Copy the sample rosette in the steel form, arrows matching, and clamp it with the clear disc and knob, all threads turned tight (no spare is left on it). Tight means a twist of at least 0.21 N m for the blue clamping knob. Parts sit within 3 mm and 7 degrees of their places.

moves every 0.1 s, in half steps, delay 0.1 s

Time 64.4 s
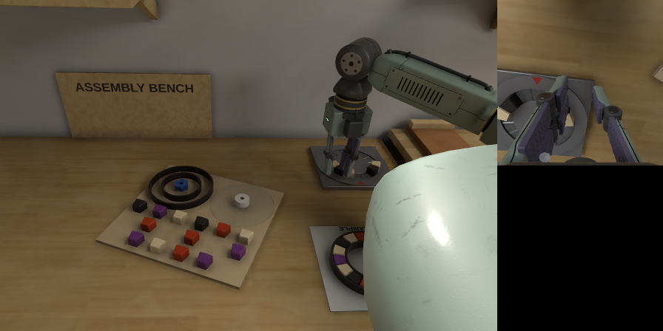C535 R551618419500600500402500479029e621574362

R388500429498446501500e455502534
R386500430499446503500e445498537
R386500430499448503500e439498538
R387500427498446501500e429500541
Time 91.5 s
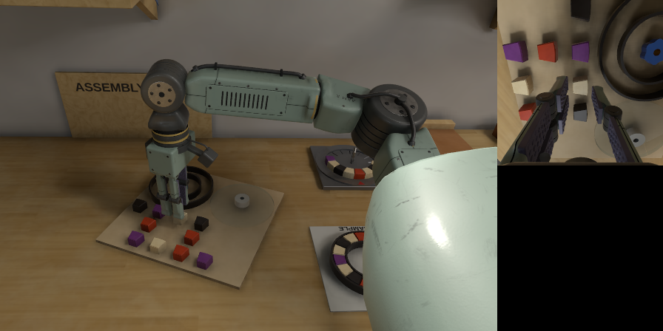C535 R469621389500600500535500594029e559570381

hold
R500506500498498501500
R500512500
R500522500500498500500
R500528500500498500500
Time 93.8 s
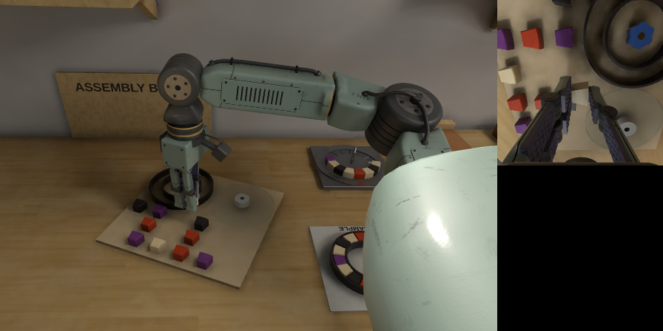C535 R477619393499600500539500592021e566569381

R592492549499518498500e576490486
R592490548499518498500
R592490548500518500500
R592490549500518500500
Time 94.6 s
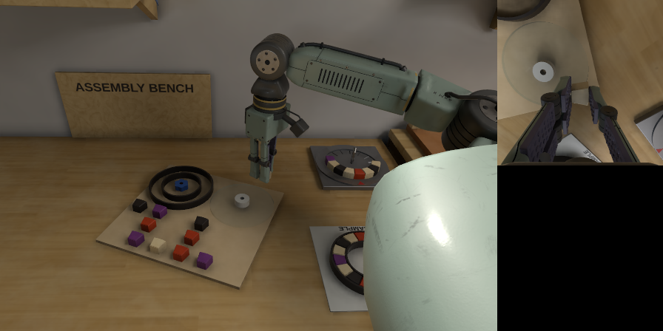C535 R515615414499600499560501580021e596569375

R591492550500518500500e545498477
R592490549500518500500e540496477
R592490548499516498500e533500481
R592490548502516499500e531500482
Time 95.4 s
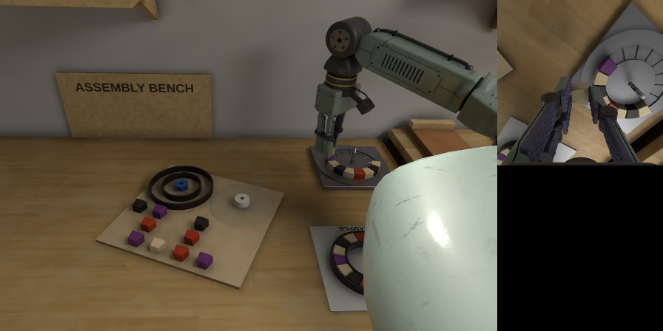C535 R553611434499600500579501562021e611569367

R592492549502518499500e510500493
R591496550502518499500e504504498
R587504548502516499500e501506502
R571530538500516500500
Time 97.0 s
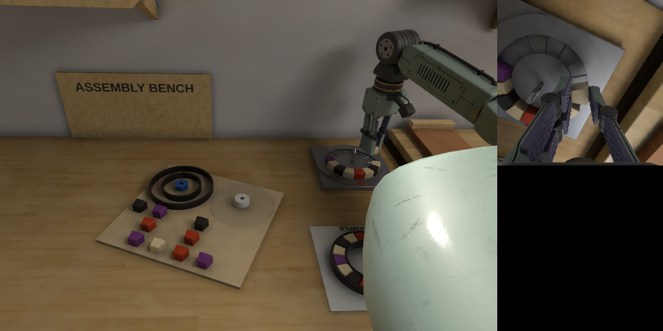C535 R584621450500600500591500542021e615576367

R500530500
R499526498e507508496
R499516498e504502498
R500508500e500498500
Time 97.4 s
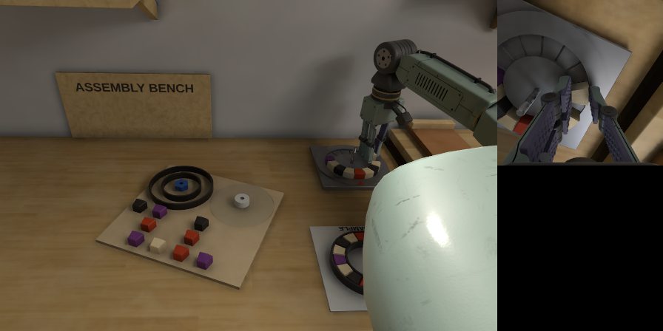C535 R583626450500600500591500542021e616578367

hold
hold
R500502500500500500510
R500502500500500500507
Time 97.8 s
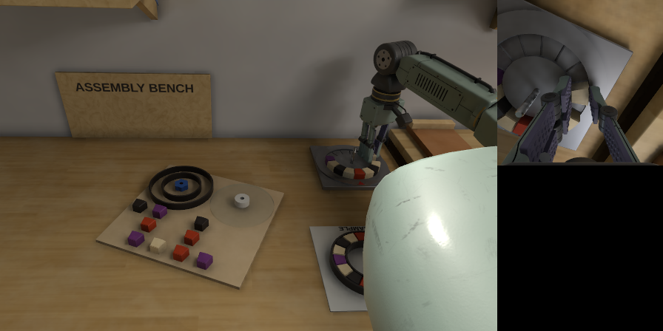C535 R583627450500600500591500542021e616578367

hold
R500500500
R500498500
R500488500
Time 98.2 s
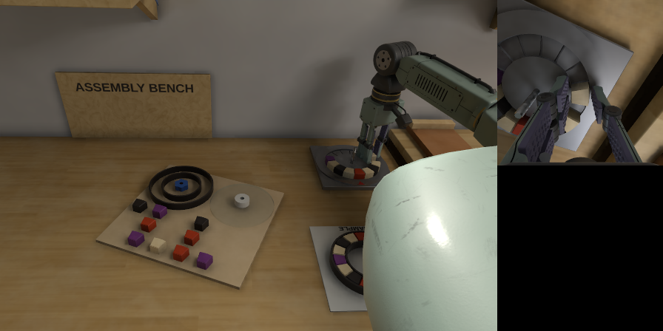C535 R583627450500600500591500542029e616578367

R500472500
R496446497500496500500
R487428491500490500500
R458430470500484500500e492462493
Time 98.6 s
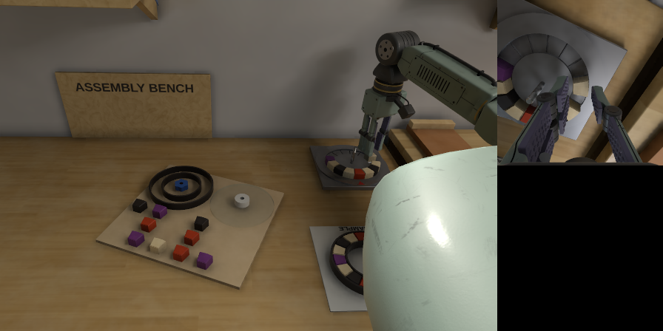C535 R583619449500600500590500543029e615576367

R425444450500480500500e498464487
R406472434500480500500e503478489
R395494426498480501500e504492494
R391506423498478501500e499494498
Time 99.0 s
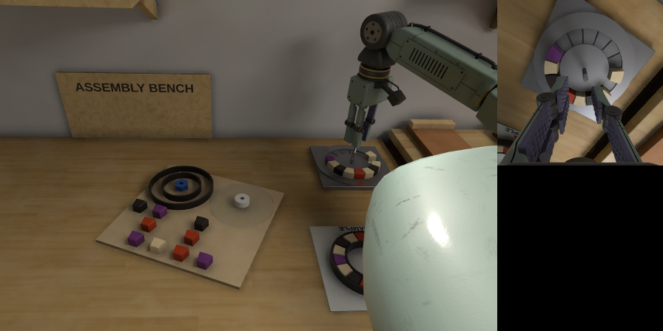C535 R568610439500600500583500555029e614569365

R389506424498478501500e489494505
R389506422498478501500e482494509
R390506421498480501500e476496514
R391506423498480501500e469494518
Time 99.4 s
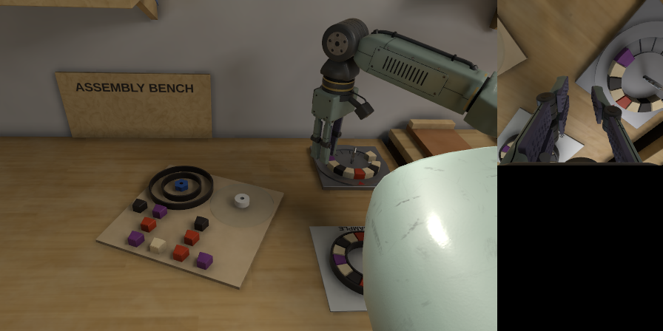C535 R545611423500600500574499567029e613568365

R389506422499478503500e460492523
R392506425499478503500e454492524
R392506425498478501500e445496528
R392506425500480500500e436494528
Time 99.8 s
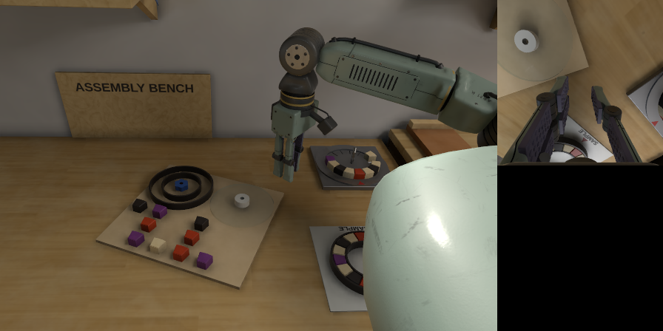C535 R523612407500600500563500578029e605566369

R389506424500480500500e429492527
R390506421498478501500e421490527
R391506423498478501500e416492525
R393508427499480503500e412494520
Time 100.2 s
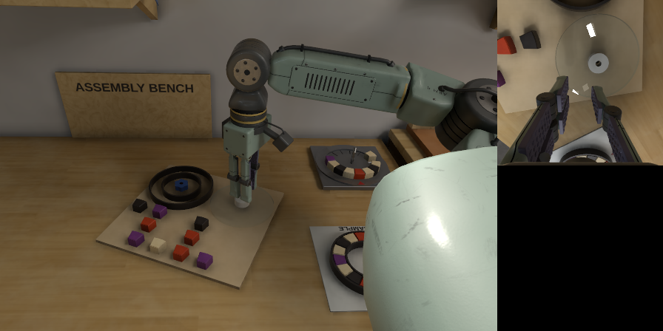C535 R500613392501600500550500586029e590564375

R397510429499480503500e406502519
R412518437500482500500e415528523
R433530453500486500500e433542523
R461534473499490503500
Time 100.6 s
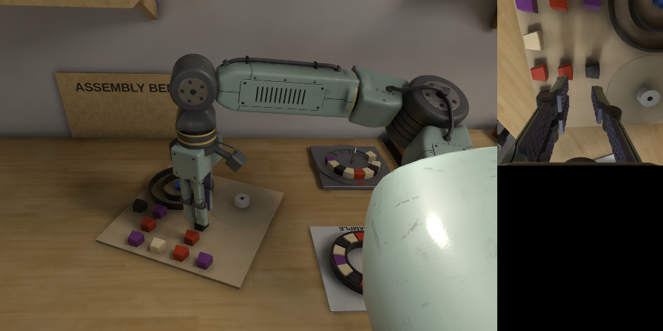C535 R480616378501600500538500592029e572565379

R483528488499494503500
R496518497
hold
hold
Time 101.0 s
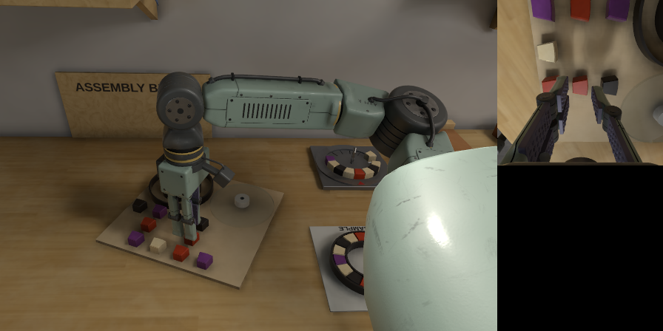C535 R477621375500600500535500594029e566570382

hold
R500504500
R500512500
R500522500
R500528500500498500500
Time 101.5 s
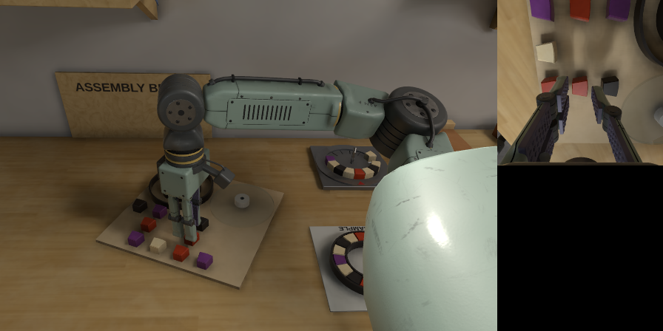C535 R477622375500600500535500594029e567571382

R500524500
R500518500
hold
hold
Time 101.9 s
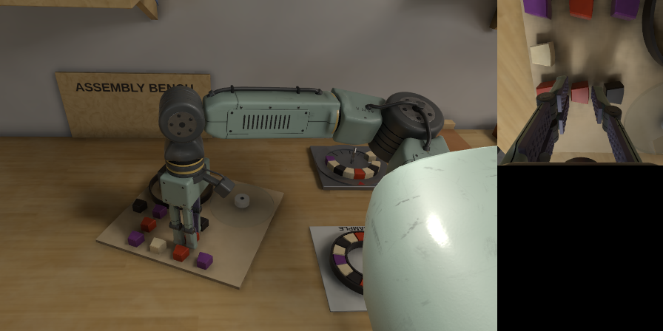C535 R477627375500600500534500594029e567574383

hold
R500500500500500500490
hold
hold
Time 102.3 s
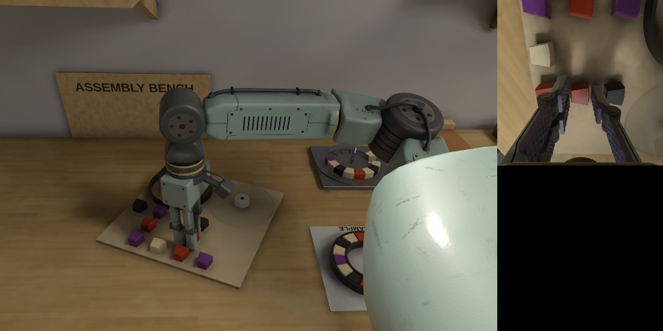C535 R477627375500600500534500594025e567574383

hold
R500498500500500500495
R500488500
R502474504
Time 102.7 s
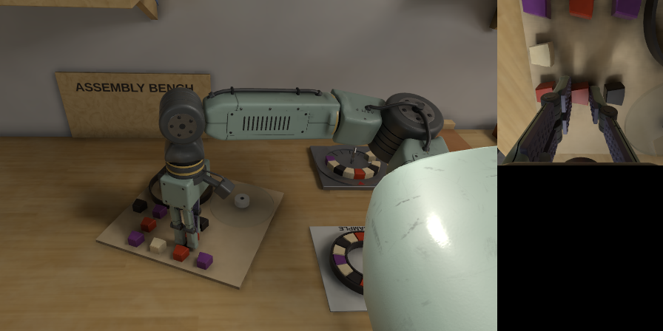C535 R477627375500600500534501594021e567574383

R516460514e514478493
R535458529e534480492
R558468547e552488492
R573484559e568502492
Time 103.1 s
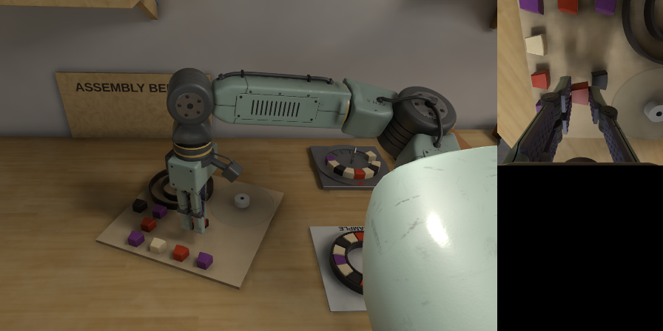C535 R481620379499600500534500594021e570570382

R578492566e570508491
R580492569e571510489
R578492566e563506486
R578492566
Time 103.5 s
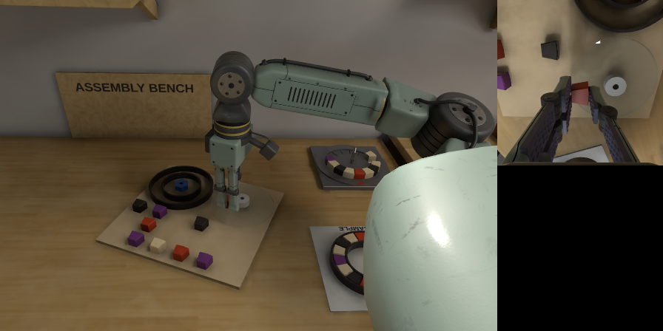C535 R498618393499600499534501594021e584572380

R578492566502502499500
R579492567
R578492566e545504484
R577492564e540498482
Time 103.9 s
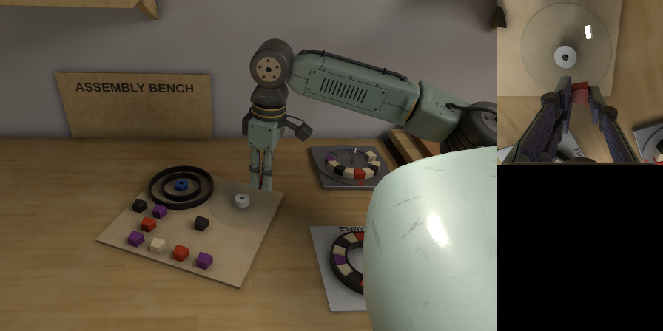C535 R514616406499600500535501594021e596574377

R578490566
R579492567
R581492566
R578492566e521502489
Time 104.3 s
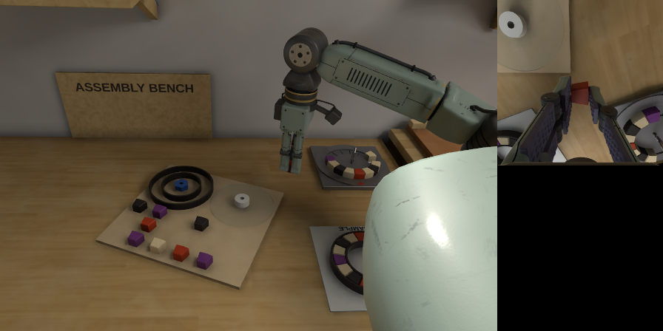C535 R530614420499600500535501594021e604575373

R578490566e517494489
R578490566
R578492566
R578492566
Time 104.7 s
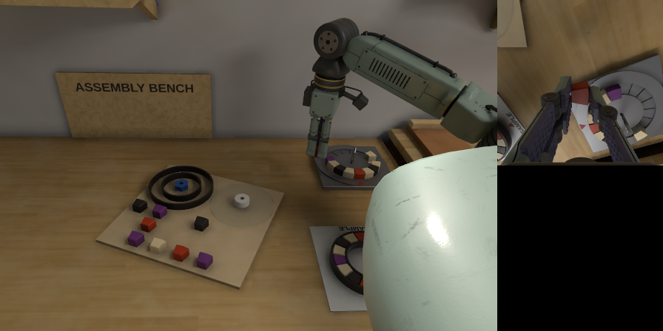C535 R547612433499600500535501594021e607575371

R578492566
R579490567e488492504
R577494567e483492506
R576502565e479496511
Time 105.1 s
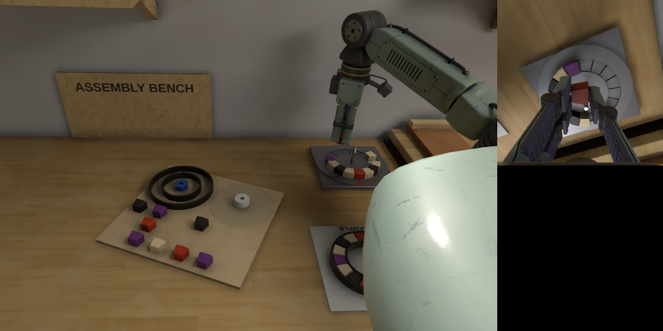C535 R563610447499600499535501594021e607576372

R563526553
R545548540
R525550523
R510538511
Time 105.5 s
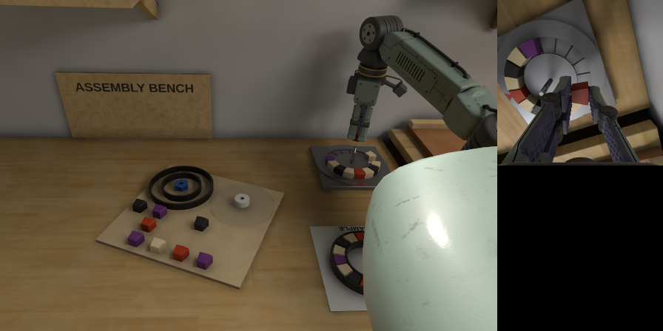C535 R575616457499600499535501594021e604577374

R501520502
hold
hold
hold
R500506500500502500500
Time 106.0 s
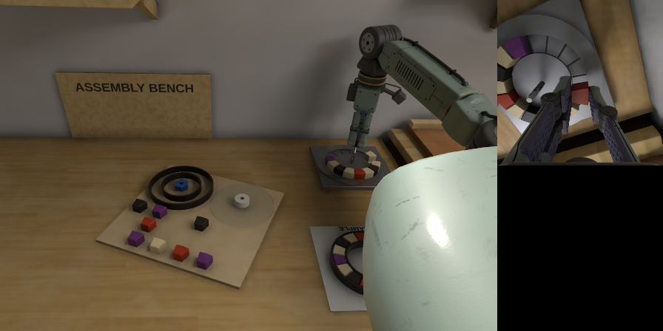C535 R576620457500600500535500594021e605580374

R500512500
R500522500
R500528500
R500528500
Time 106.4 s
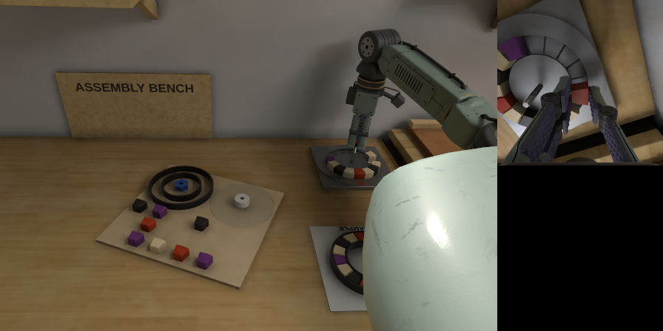C535 R576623457500600500536500593021e605582374

R500518500
R499508498
hold
hold
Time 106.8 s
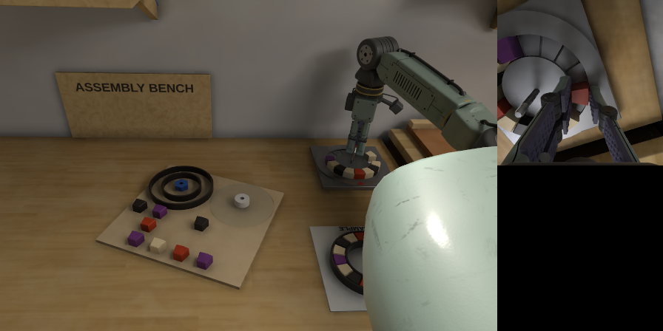C535 R576626457500600500536500593021e606584374

hold
R500500500500500500510
R500500500500500500508
hold
hold
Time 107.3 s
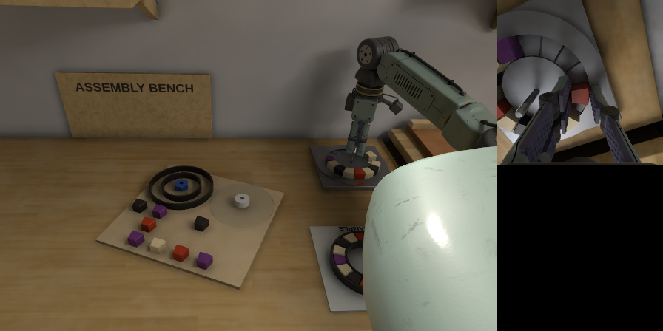C535 R576627457500600500536500593028e606584374

R500494500
R500480500e494482501
R497460499500490500500
R495438496500474500500
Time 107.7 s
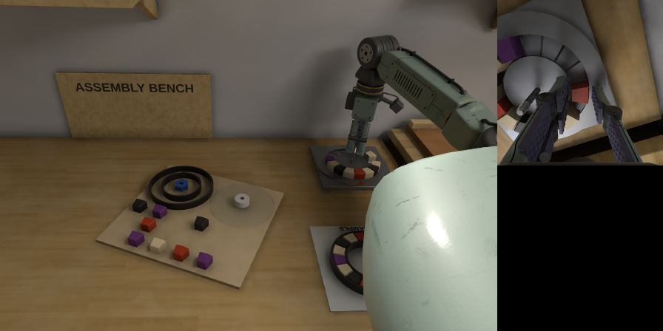C535 R576625457500600500536500593030e606583374

R480430479500454500500
R457436455500436500500
R432456429500424500500e525472478
R416480410500416500500e531468473
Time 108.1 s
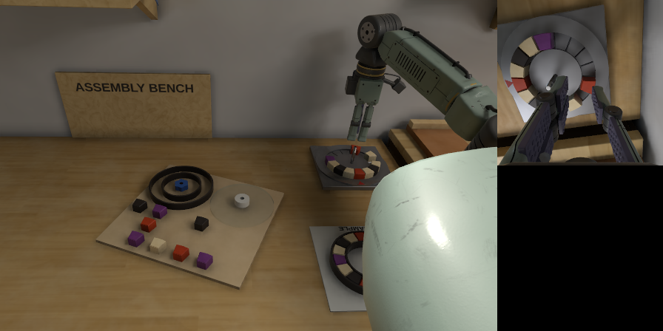C535 R571612453500600500506500600030e605577373

R406500400500412500500e530480476
R401508393498410501500e520498487
R400508396498410501500e506508499
R403508397497410499500e496498502
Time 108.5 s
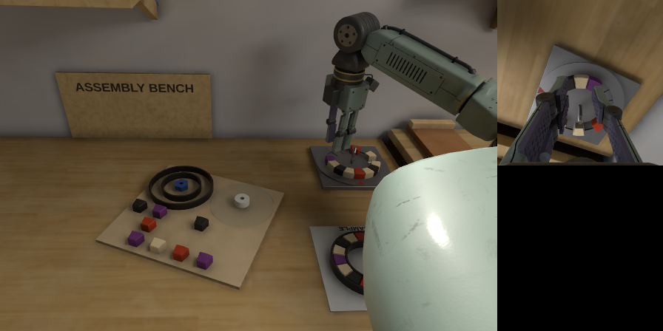C535 R553610433500600501448499586030e611573368

R402508395498410501500e487482502
R403506397498410501500e479486508
R399508394496408502500e470504520
R400508396496410502500e456512529
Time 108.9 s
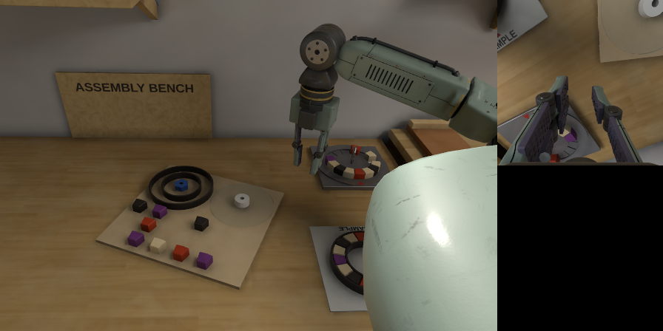C535 R533611413501600501408500538030e609571369

R400508396498410501500e447516533
R399506394498410501500e435512535
R402506395498410501500e424512536
R400506396498410501500e414510535
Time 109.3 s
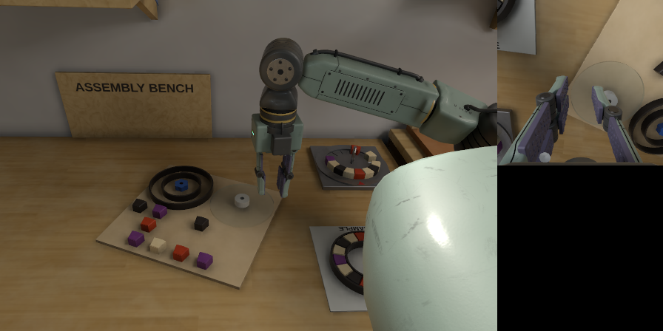C535 R513613392500600501403500476030e599573375

R404508401498412501500e406512532
R412508406498418501500e412494520
R422516418498428501500e424480510
R440526436498442501500e438490507
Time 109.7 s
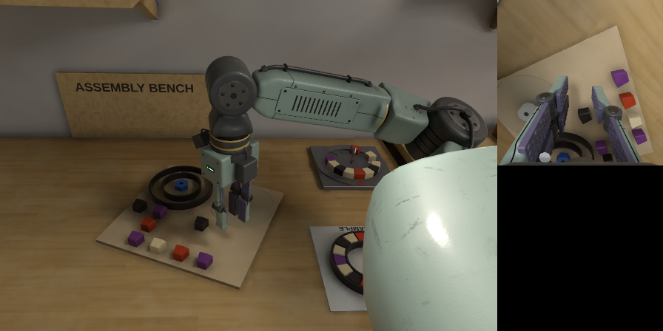C535 R494614371500600500435500424030e581574381

R461532459498458501500
R481532480499474503500
R492524493501488502500
hold
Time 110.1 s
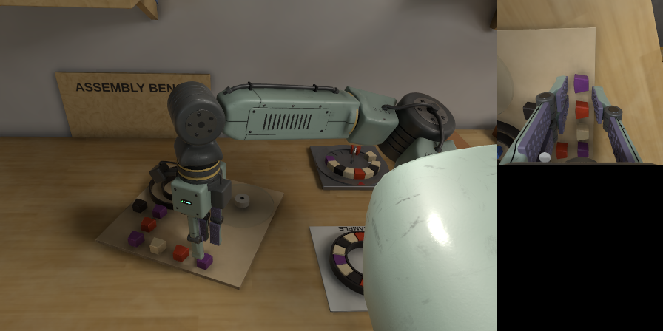C535 R484620362500600500464500407030e571574383

hold
R501500502498500501500
hold
R500500500500500500500
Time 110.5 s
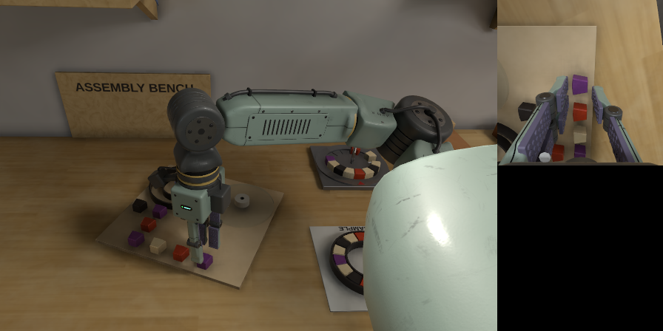C535 R484621361500600500465500406030e571575383

R500502500
R500508500
R501516502
R500526500
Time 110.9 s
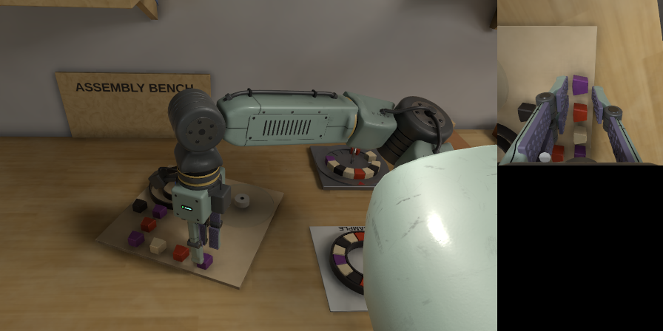C535 R484622361500600500465500406030e571576383

R500528500e503508501
R502522499
R502512499
R500504500
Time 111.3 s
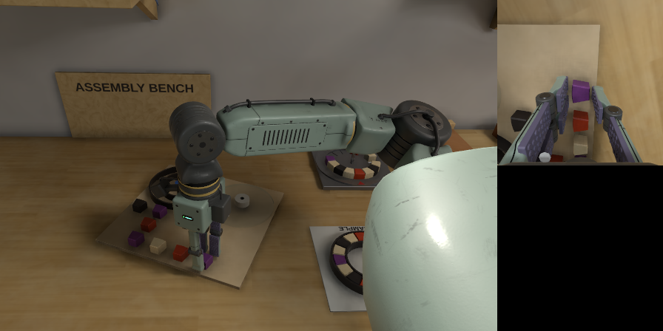C535 R484627362500600500465500406030e571577383

hold
hold
R500500500500500500489
hold
hold
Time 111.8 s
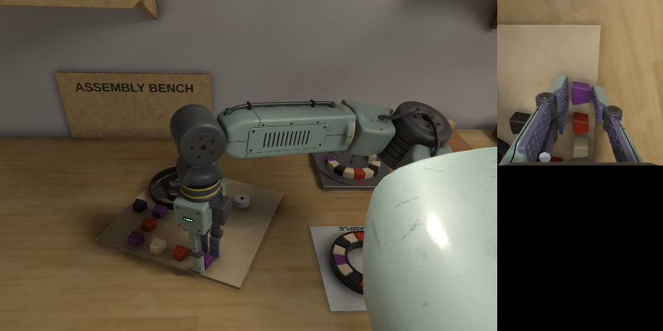C535 R484628362500600500465500406030e571578383

hold
R500500500500500500495
hold
R500492500
